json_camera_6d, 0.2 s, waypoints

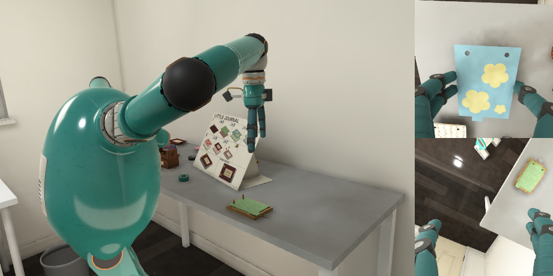R 128 3 850, 6 97 24, 28 -25 93, 126, tips 0 -75 146, 12 74 147, -12 74 147. L -451 80 1860, 2 98 21, 74 -16 65, 83, tips 0 52 145, 12 -48 147, -12 -47 147. Base. Camera 539, -6 -97 -24
{"right": {"position": [0.128, 0.003, 0.850], "rotation": [-0.958, -0.008, 0.285, 0.278, -0.252, 0.927], "gripper": 0.126, "thumb": [0.000, -0.075, 0.146], "index": [0.012, 0.074, 0.147], "middle": [-0.012, 0.074, 0.147]}, "left": {"position": [-0.451, 0.080, 1.860], "rotation": [-0.670, -0.139, 0.729, 0.742, -0.158, 0.652], "gripper": 0.083, "thumb": [0.000, 0.052, 0.145], "index": [0.012, -0.048, 0.147], "middle": [-0.012, -0.047, 0.147]}, "base": [0.000, 0.000, 0.000]}

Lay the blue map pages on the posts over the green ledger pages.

{"right": {"position": [0.128, 0.003, 0.850], "rotation": [-0.958, -0.008, 0.285, 0.278, -0.253, 0.927], "gripper": 0.126, "thumb": [0.000, -0.075, 0.146], "index": [0.012, 0.074, 0.147], "middle": [-0.012, 0.074, 0.147]}, "left": {"position": [-0.442, 0.045, 1.840], "rotation": [-0.670, -0.138, 0.729, 0.741, -0.159, 0.652], "gripper": 0.068, "thumb": [0.000, 0.049, 0.145], "index": [0.012, -0.044, 0.147], "middle": [-0.012, -0.044, 0.147]}, "base": [0.000, 0.000, 0.000]}
